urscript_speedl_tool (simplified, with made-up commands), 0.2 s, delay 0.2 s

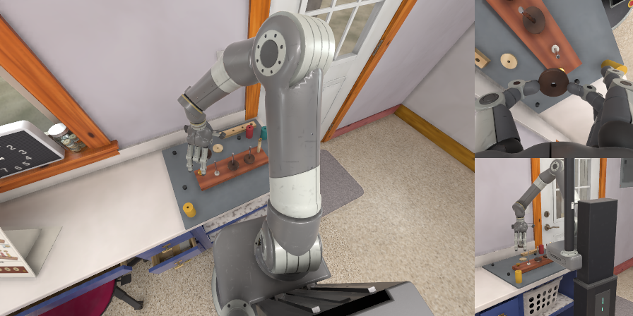R -146 684 497, -1 100 -2, -27 -2 -96, 49, tips 0 -37 160, 30 95 176, 0 34 162, -30 95 176. Base. Head -15 56. Camera 1661, 0 82 57, 100 0 0

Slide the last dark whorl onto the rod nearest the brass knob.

speedl(in_tool([0.009, 0.004, 0.026, 0.00, 0.00, 0.00]), a=5)
rq_move(199)
set_thumb([0.000, 0.000, 0.000])
set_index([0.000, 0.000, 0.000])
set_middle([0.000, 0.000, 0.000])
set_ring([0.000, 0.000, 0.000])
set_base([0.000, 0.000, 0.00])
set_head([0.00, 0.00])
